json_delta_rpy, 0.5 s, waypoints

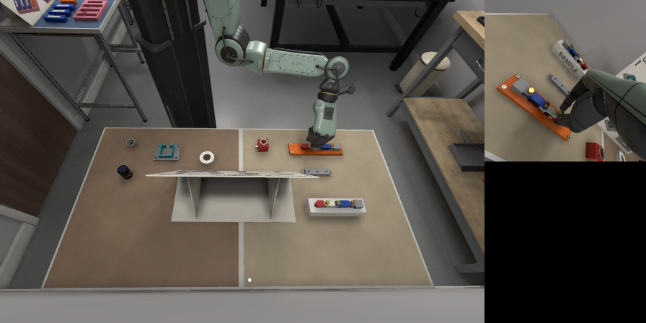R 519 75 61, -15 -13 -98, 66 -75 0, 1, tips 19 40 149, 22 67 150, 8 54 76, -14 51 68. Base. Camera 610 -483 741, -31 40 -86, 77 64 2

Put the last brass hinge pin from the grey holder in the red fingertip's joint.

{"arm": {"position": {"x": 0.0, "y": 0.0, "z": -4.1}, "grip": 0.00, "thumb": {"thumb_x": 0.7, "thumb_y": 7.1, "thumb_z": -1.8}, "index": {"index_x": 1.5, "index_y": -8.0, "index_z": -2.0}, "middle": {"middle_x": 0.0, "middle_y": 0.0, "middle_z": -0.2}, "ring": {"ring_x": 0.0, "ring_y": -0.4, "ring_z": 0.8}}}
